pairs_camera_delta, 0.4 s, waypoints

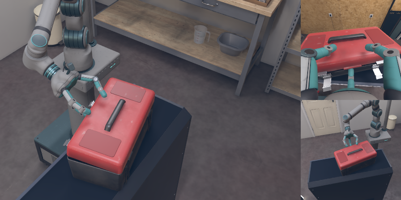R -219 22 1276, 76 65 4, -63 75 -19, 104, tips 0 -59 179, 52 30 179, -57 33 179. Camera 1113, 5 -72 -69

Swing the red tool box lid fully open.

position x=+32 y=-39 z=-50 rotation rx=+2.2 ry=-5.0 rz=+0.6 grip=-7 thumb thumb_x=+0 thumb_y=-1 thumb_z=+0 index index_x=+0 index_y=+0 index_z=+0 middle middle_x=+9 middle_y=-7 middle_z=+0
